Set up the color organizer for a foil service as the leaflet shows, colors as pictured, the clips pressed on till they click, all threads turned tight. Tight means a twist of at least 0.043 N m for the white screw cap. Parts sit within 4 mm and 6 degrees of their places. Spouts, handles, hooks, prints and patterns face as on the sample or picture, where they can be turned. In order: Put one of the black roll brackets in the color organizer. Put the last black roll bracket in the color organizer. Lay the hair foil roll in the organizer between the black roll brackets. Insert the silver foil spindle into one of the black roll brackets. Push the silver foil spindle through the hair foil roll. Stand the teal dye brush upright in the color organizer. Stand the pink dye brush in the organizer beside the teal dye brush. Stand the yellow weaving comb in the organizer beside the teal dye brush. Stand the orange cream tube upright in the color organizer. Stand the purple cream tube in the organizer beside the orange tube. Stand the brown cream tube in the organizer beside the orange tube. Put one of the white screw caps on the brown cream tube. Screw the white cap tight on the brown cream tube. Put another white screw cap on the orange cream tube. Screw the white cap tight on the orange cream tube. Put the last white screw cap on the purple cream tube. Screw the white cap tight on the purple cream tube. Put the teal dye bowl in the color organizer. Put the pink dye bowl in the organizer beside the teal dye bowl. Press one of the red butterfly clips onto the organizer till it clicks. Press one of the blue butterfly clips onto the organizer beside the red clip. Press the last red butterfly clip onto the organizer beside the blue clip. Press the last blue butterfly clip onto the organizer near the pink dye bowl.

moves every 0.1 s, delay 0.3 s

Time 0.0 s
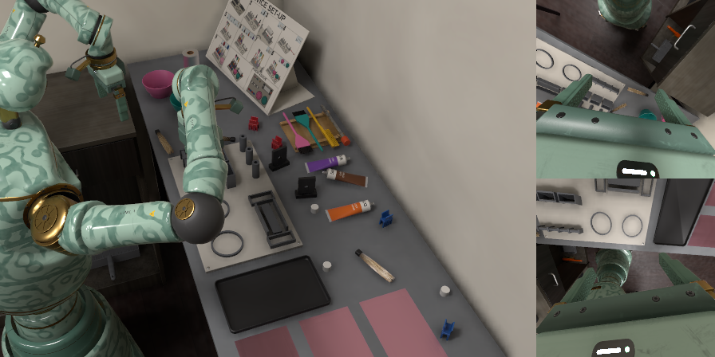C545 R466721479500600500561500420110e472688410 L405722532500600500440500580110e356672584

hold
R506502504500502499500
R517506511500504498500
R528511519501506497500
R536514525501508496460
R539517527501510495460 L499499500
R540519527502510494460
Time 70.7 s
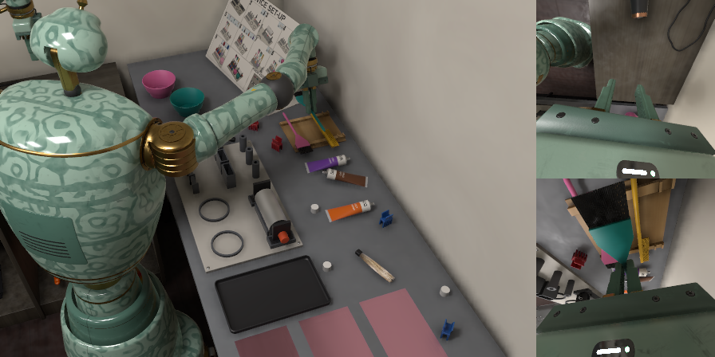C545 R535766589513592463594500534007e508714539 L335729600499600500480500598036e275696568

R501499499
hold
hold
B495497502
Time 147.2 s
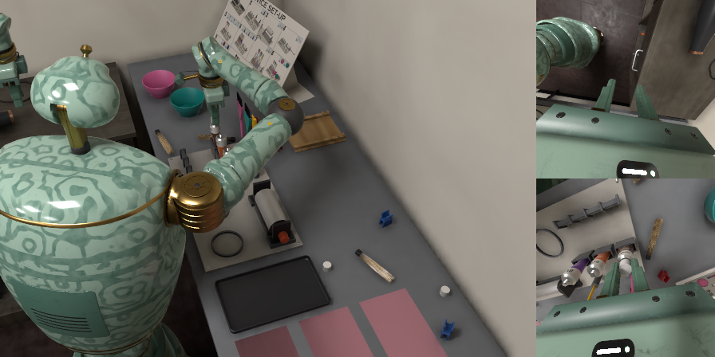C545 R464756562500600499485501599020e513711509 L340729545499600500469500595036e284696507

R500500499500535500500
R500500499500514500500
hold
R500499499500496500500
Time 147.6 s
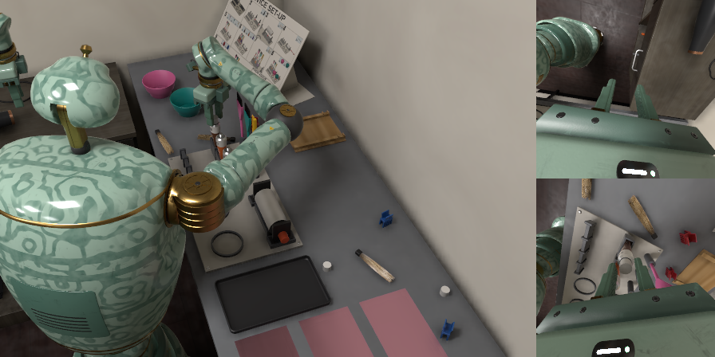C545 R464756562500600499559501581031e513716510 L340729545499600500469500595036e284696507

R500499500500478500500
R500500500500458500500
R500500500500448500500
R500499499500446500500
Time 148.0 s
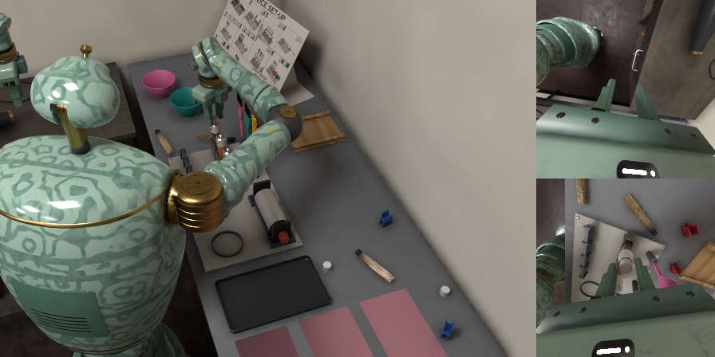C545 R464756562500600499559501581031e512717510 L340729545499600500469500595036e284696507

R500499499500445500500
R500499499500445500500
R500500500499445500500
R500499500499445500500
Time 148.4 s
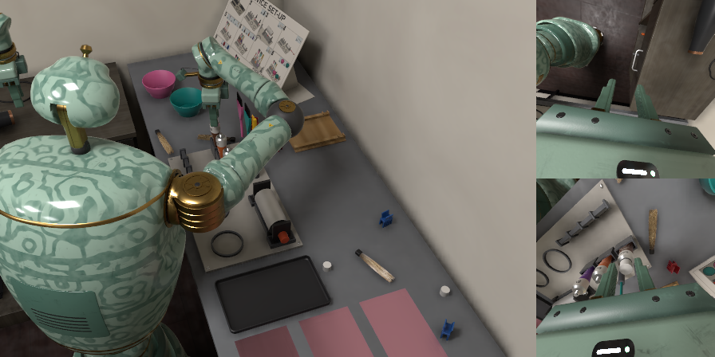C545 R464756562500600499490501599031e513713510 L340729545499600500469500595036e284696507

R500499499500446500500
R500499499500446501500
R500499499500446501500
R500500500500446500500
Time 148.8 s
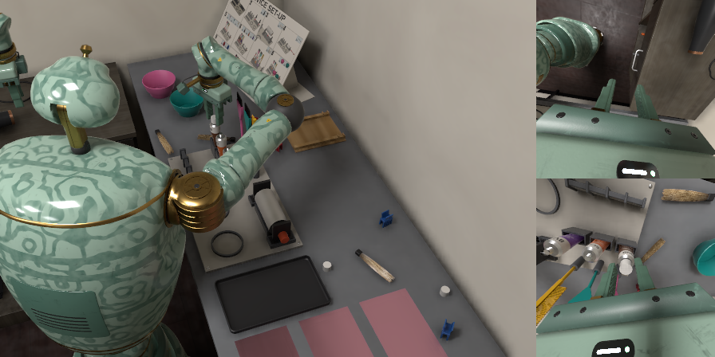C545 R464756562501600499422501563031e513708509 L340729545499600500469500595036e284696507

R500500500500445500500
R499499500500445500500
R500499499500446500500
R500500499500446500500
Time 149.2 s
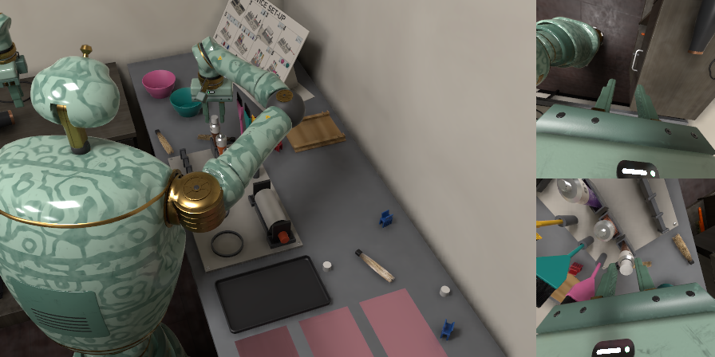C545 R464756562501600500400501490031e513704508 L340729545499600500469500595036e284696507

R500499500500445501500
R500499499500445501500
R500499499500446500500
R500499499500445500500
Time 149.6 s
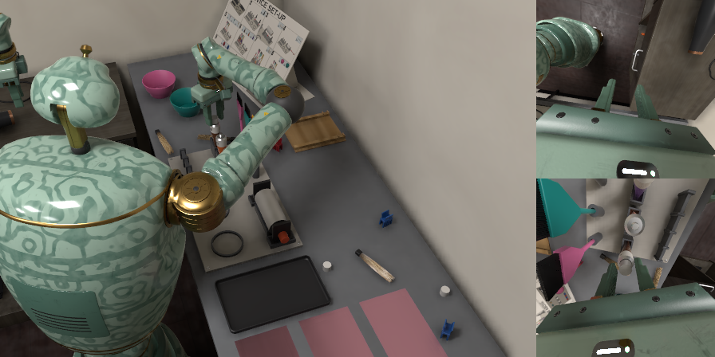C545 R464756562501600500436500423031e513701508 L340729545499600500469500595036e284696507

R500500500500445500500
R500500500500450500500
R500499500500467500500
hold
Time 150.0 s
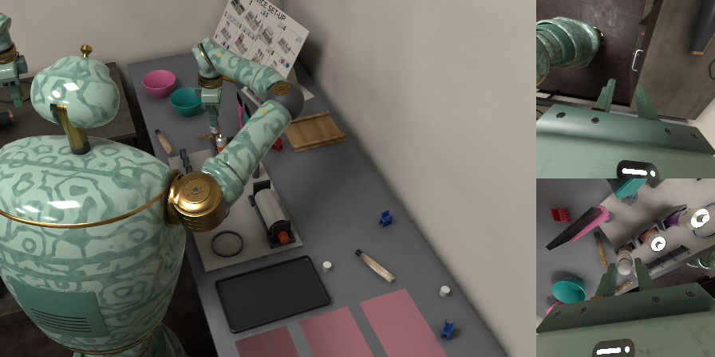C545 R464756562500600500509500400031e512698507 L340729545499600500469500595036e284696507

R500500499500498500500
R500500499500500500486
hold
hold
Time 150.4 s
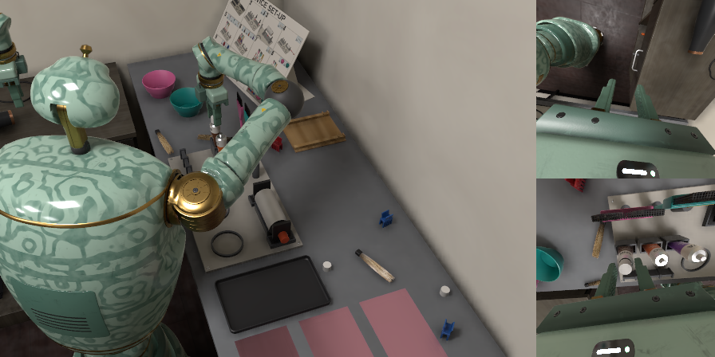C545 R464756562500600500547500412031e512697507 L340729545499600500469500595036e284696507

hold
R500499499500501500500
R500500499500506500496
R500501500500514500500
R500501500500530500500e502509501
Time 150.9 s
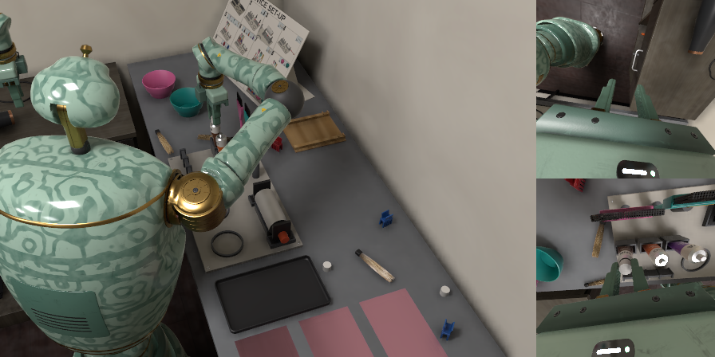C545 R464756562500600500547500412020e512697507 L340729545499600500469500595036e284696507

R500501500500544500500
R500501499500552500500
R500501499500553500500
R500501499500553500500
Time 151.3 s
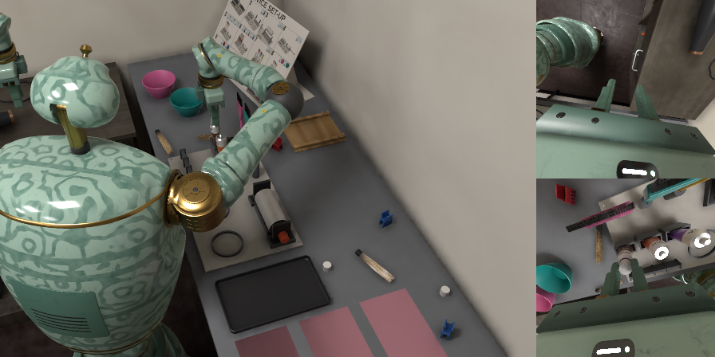C545 R464756562500600500519500402020e512698508 L340729545499600500469500595036e284696507

R501501499500554500500
R501501499500553499500
R500500499500553499500
R500500500500553499500
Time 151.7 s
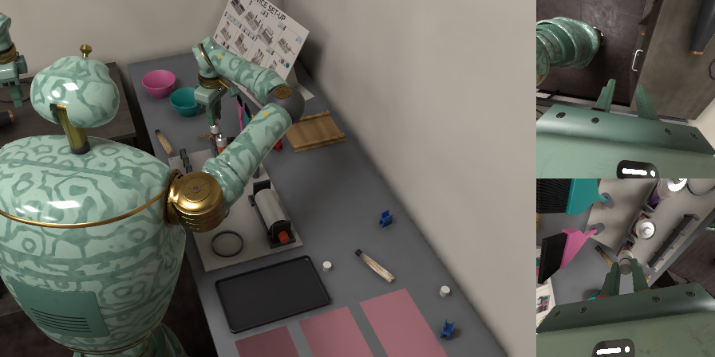C545 R464756562500600500446500416020e513701508 L340729545499600500469500595036e284696507

R500500500500554500500
R500500500500553500500
R500500499500553499500
R500500499500553499500
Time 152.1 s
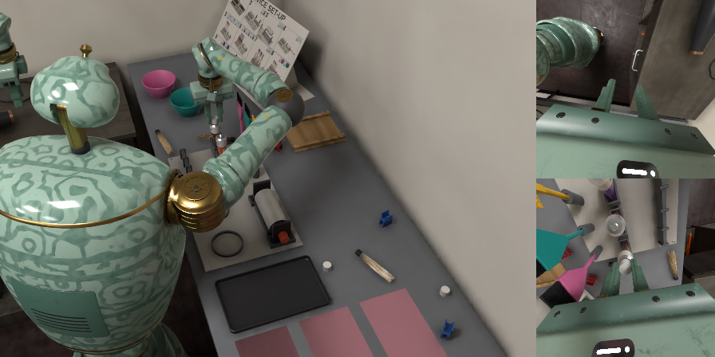C545 R464756562500600499403500477020e513704508 L340729545499600500469500595036e284696507

R500500499500553499500
R501500500500553500500
R500500500500553500500
R500500499500553499500
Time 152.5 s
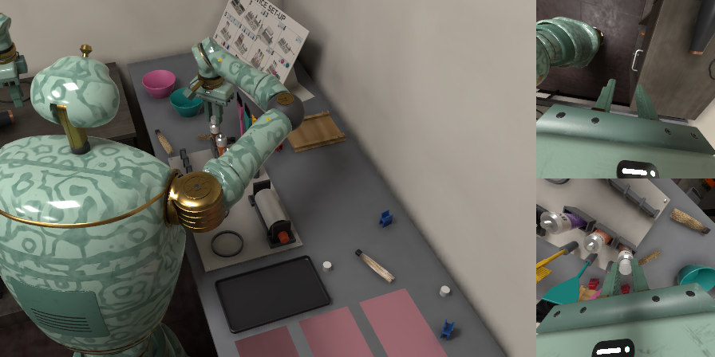C545 R464756562500600499414501551020e513707509 L340729545499600500469500595036e284696507

R500499499500553499500
R500499499500553500500e499513502
R500499500500553500500
R500500500500553499500
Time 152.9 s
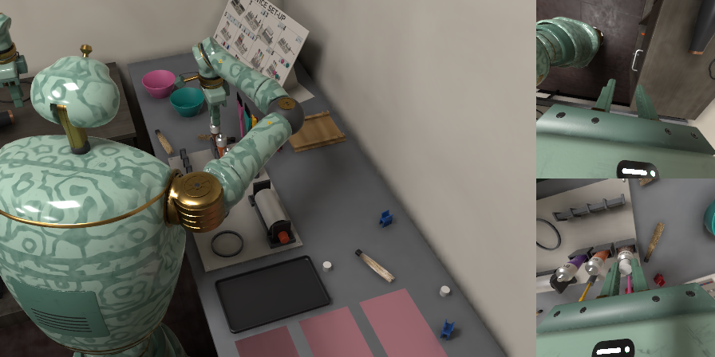C545 R464756562500600499473501596020e513711509 L340729545499600500469500595036e284696507

R500500499500550499500
R500500499501532500500
hold
R500499500500502500500
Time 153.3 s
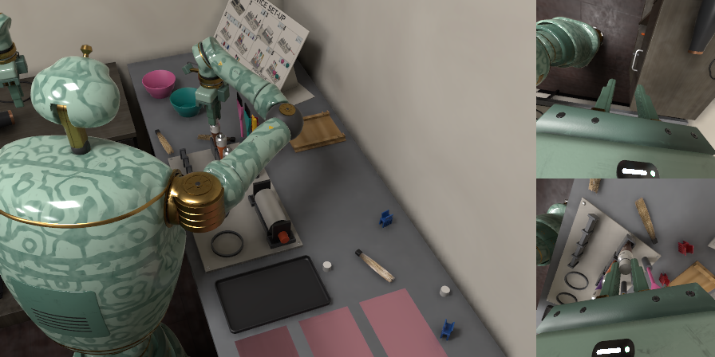C545 R464756562500600499547501588020e513715510 L340729545499600500469500595036e284697507

hold
hold
hold
R500499499500499500511
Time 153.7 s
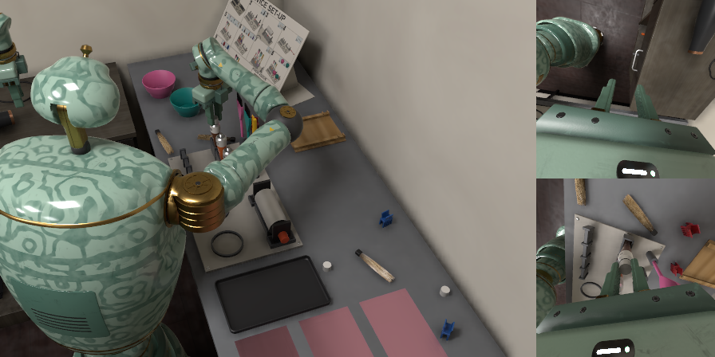C545 R464756562500600499563501578020e513717510 L340729545499600500469500595036e284697507

hold
R500500499500500500500
hold
R500500500500495500500
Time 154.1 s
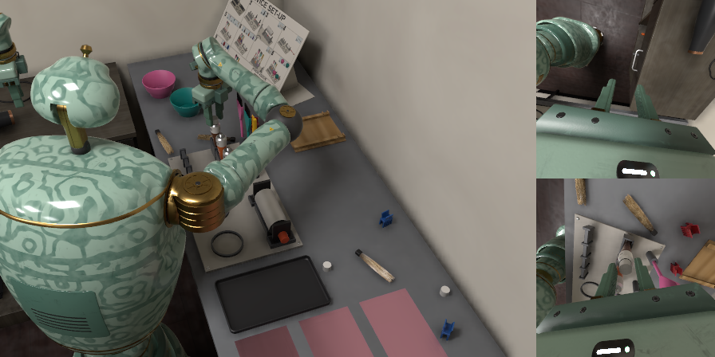C545 R464756562500600499562501578031e512717510 L340729545499600500469500595036e284697507

R500499500500476500500
R500499499500457500500
R500499499500447500500
R500499499500446501500
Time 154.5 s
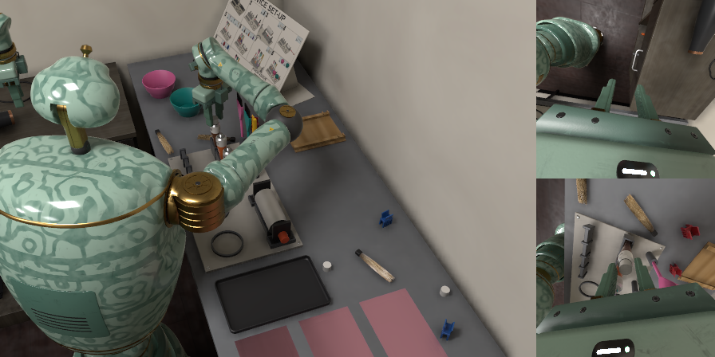C545 R464756562500600499558501582031e512717510 L340729545499600500469500595036e284697507

R500500499500446501500
R500500500500446500500
R500499500501445500500
R500499500500446500500
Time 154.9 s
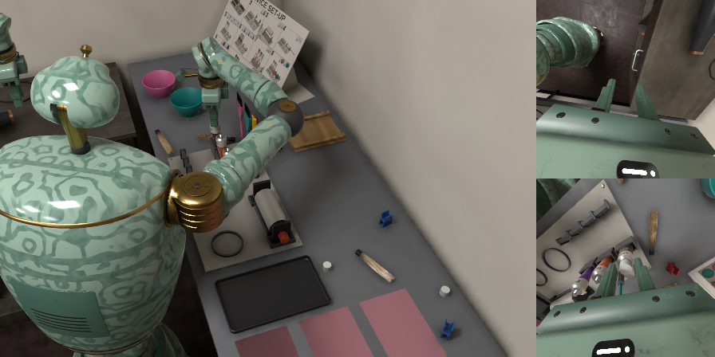C545 R464756562500600499488501599031e513713510 L340729545499600500469500595036e284697507

R500499499500445500500
R500500499500445500500
R500499499500445501500
R500499500500446501500
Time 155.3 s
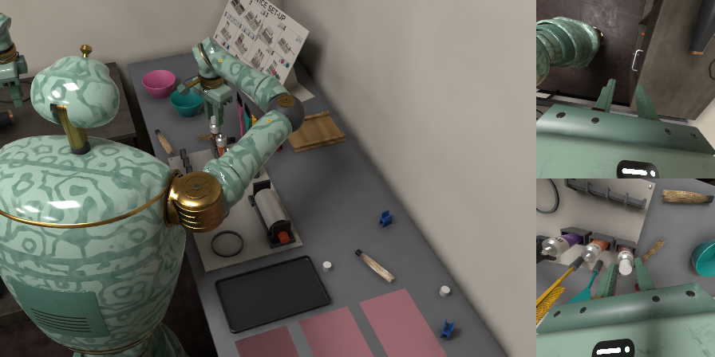C545 R464756562500600499421501562031e513708509 L340729545499600500469500595036e284697507

R500499500501446501500
R500500499501446500500
R500499499501445500500
R500499499500446500500
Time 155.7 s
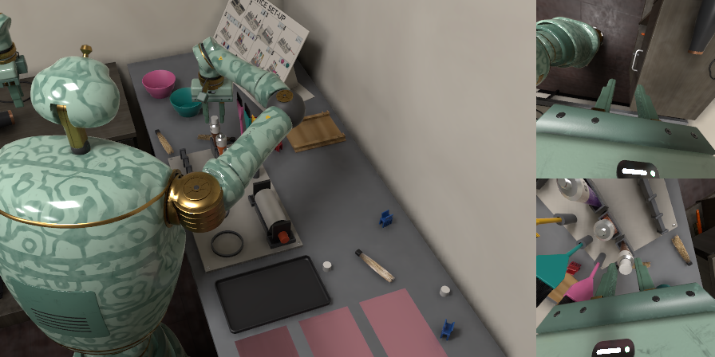C545 R464756562499600499401499488031e513705508 L340729545499600500469500595036e284697507

R500499500500446500500
R500500500500445500500
R500500499500445500500
R500499499500446501500
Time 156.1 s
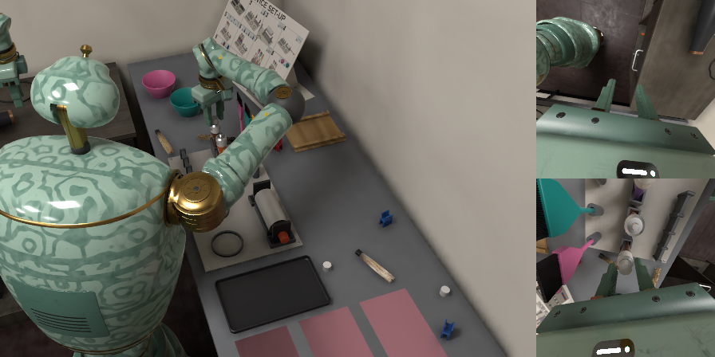C545 R464756562499600500438499422031e513701508 L340729545499600500469500595036e284697507

R500499499500446501500
R500499500500451500500
R500500500501469500500
R500500499500488500500
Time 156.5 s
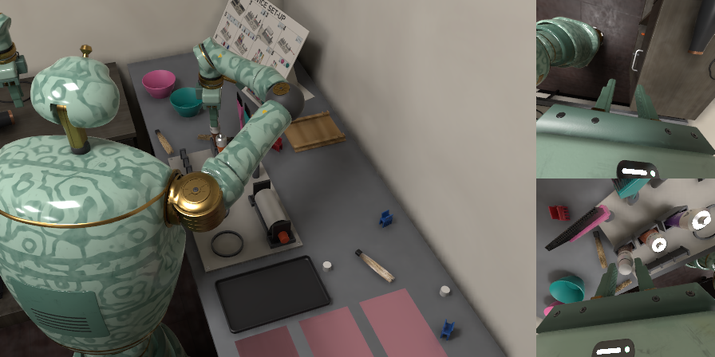C545 R464756562499600499511499401031e513699508 L340729545499600500469500595036e284697507

hold
R500499500500501500487
hold
hold
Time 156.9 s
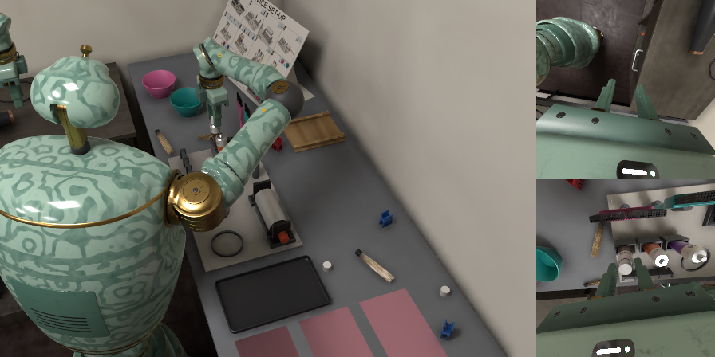C545 R464756562499600499547500412031e512697507 L340729545499600500469500595036e284697507

R500499499500500500496
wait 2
R500500499500501500500
R500500499500506500500
R500501500500515499500
R500501500500531499500e501507501
R500501500500545500500
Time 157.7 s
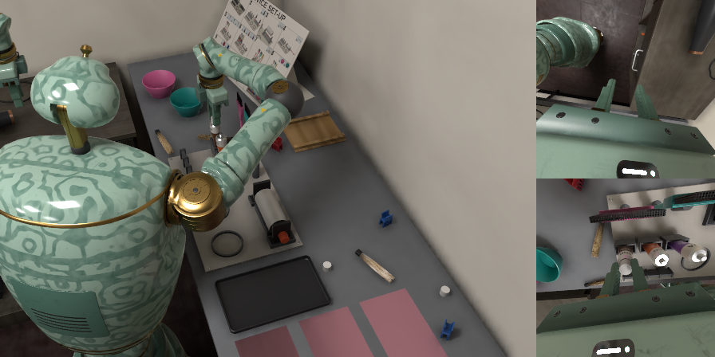C545 R464756562499600499546500411020e512697507 L340729545499600500469500595036e284697507

R501501499500551500500
R501500499500553500500
R500500500500554500500
R500500500500554500500
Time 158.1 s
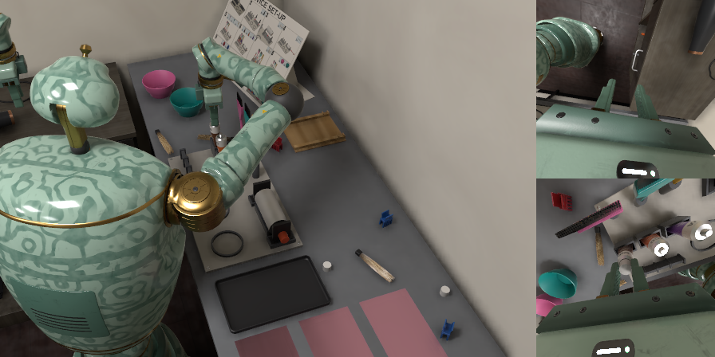C545 R464756562500600499508499400020e512699508 L340729545499600500469500595036e284696507

R500500499500553499500
R500500499500553499500
R500500500500554499500
R500500500500553500500
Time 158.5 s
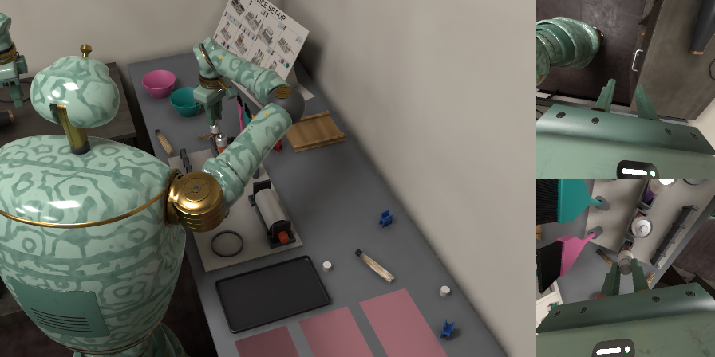C545 R464756562499600500437499423020e513702508 L340729545499600500469500595036e284696507

R500500500501553500500
R500500499501553500500
R500500499500553499500
R500500500500553500500
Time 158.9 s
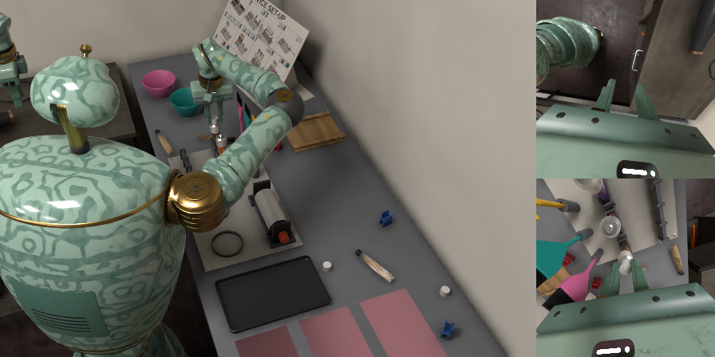C545 R464757562500600499401500488020e513705508 L340729545499600500469500595036e284696507

R500500500500553500500e499513503
R501500499500553500500
R500500499500554500500
R500499500500553500500
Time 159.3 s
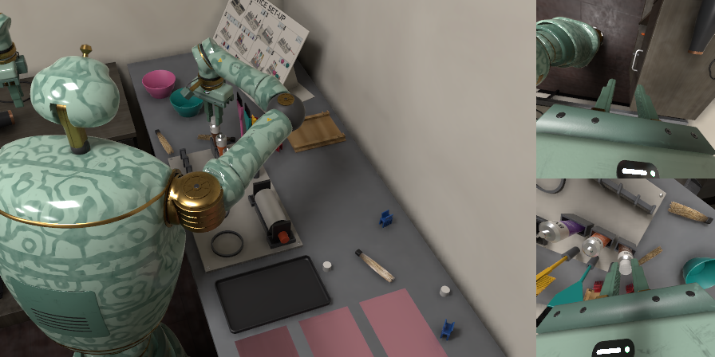C545 R464757562500600500420500560020e513708509 L340729545499600500469500595036e284696507

R500499500500553499500
R500500499500553500500
R500500499500554500500
R500500499500548500500
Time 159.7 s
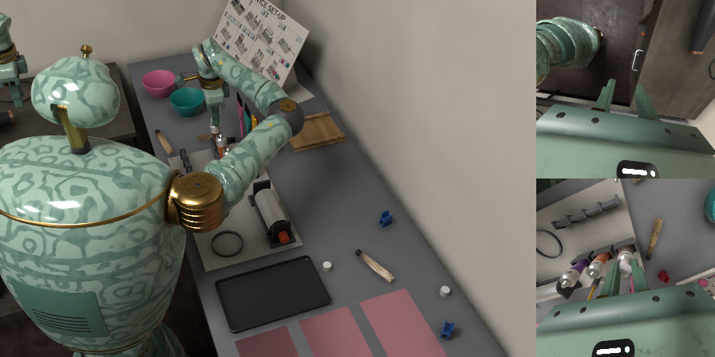C545 R464757562500600500484500599020e513713509 L340728545499600500469500595036e284697507

R500500500500530500500
hold
R500499499500499500500
R500498499500494500500
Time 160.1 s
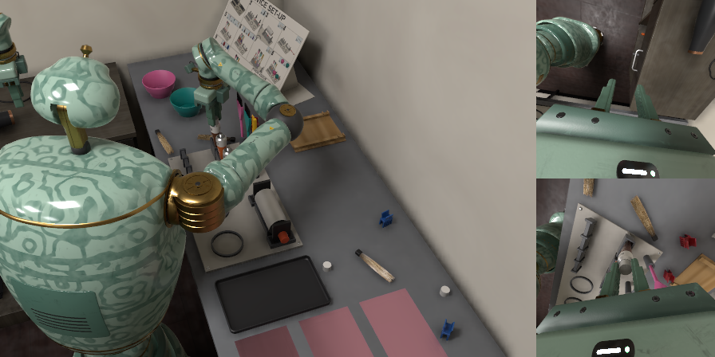C545 R464757562500600499554501584021e513716510 L340729545499600500469500595036e284697507

hold
R500500499
hold
hold
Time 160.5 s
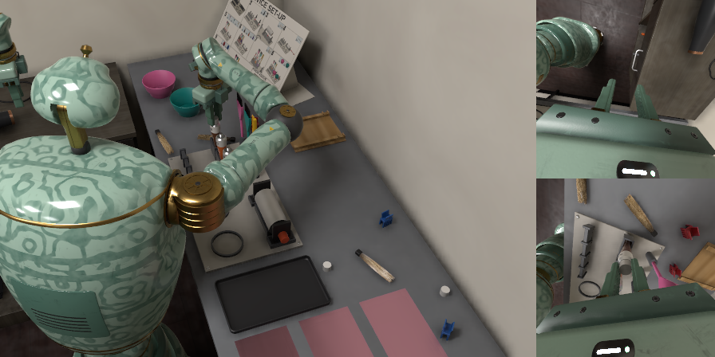C545 R464756562500600499559501581020e513717510 L340729545499600500469500595036e284697507

hold
R500499500500500500514
hold
hold
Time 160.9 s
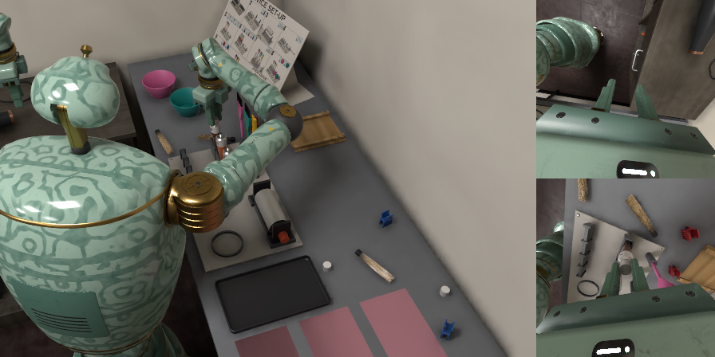C545 R464757562500600499558501581020e513717510 L340729545499600500469500595036e284697507

R500500499
hold
hold
hold
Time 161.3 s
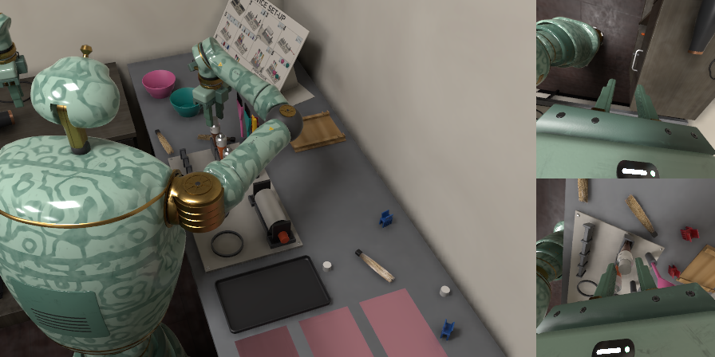C545 R464756562500600499558501581034e513716510 L340729545499600500469500595036e284697507

R500493500
R500486499
R500477499
R502471497500499500500
R508469488500497500500
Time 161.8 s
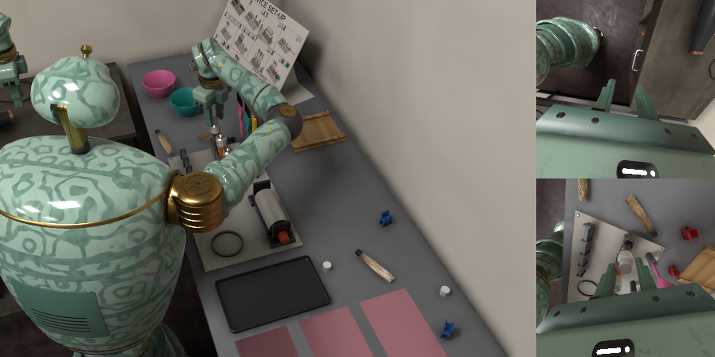C545 R464756562500600499558501581034e513716510 L340729545499600500469500595036e284697507

R516468478500494500500
R523468469500492500500
R526469463500490500500
R529475459500489500500
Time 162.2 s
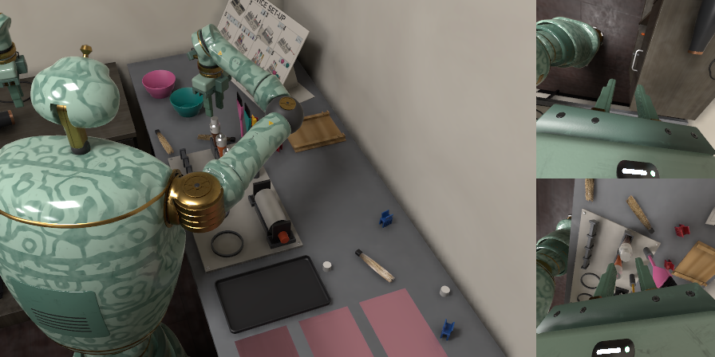C545 R465745560500600499556501583034e514709509 L340729545499600500469500595036e284697507

R531482457499489500506
R533490454499488500500
R534497453499487500500
R533506454499488500500
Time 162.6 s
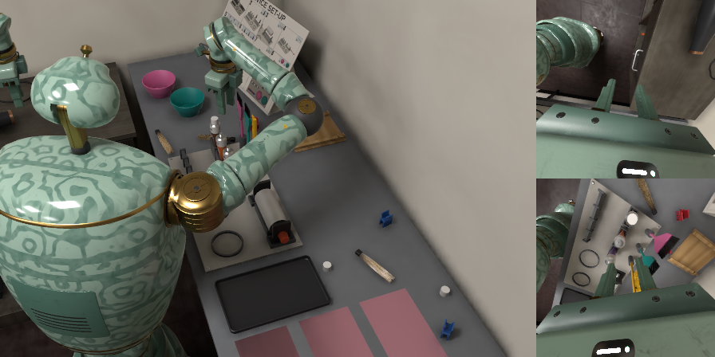C545 R476733546500600500545500589034e525702497 L340729545499600500469500595036e284697507

R531514456499489500500
R530521457499489500500
R530526458499489500500
R530528458499489499500
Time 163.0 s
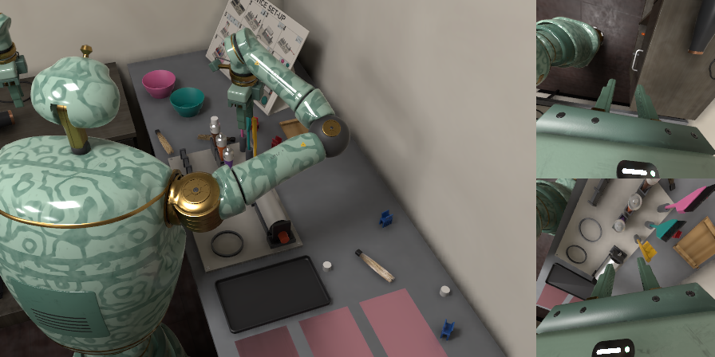C545 R488731530500600500531500595040e537702479 L340729545499600500469500595036e284697507

R529528459500489499500
R528528460500489500500
R529528459499489500500
R529528459499490500500
